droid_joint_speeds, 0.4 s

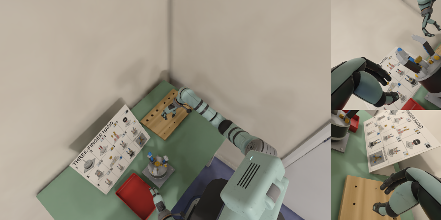R joints 36 35 6 82 92 -107 -4, 549 -323 935, -2 2 -100, 70 71 0, 28, tips 12 19 105, 20 59 105, 5 60 105. L joints 44 61 -85 140 -21 -77 119, 379 94 955, 62 -32 -72, -64 32 -70, 24, tips 13 -21 104, 18 -58 105, 4 -58 105. Torso joints 284. Base. Camera 196 250 2086, 30 -44 -85, -84 -54 -1

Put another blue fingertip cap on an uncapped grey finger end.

[-0.02, 0.01, 0.23, -0.57, -0.27, 0.37, -0.62, 0.66, 0.000, 0.000, 0.000, 0.000, 0.000, 0.000, 0.000, 0.000, 0.000, 0.00, 0.00, 0.00, 0.00, 0.00, 0.00, 0.00, 0.70, 0.000, 0.000, 0.000, 0.000, 0.000, 0.000, 0.000, 0.000, 0.000, 0.000, 0.000, 0.000, 0.000]
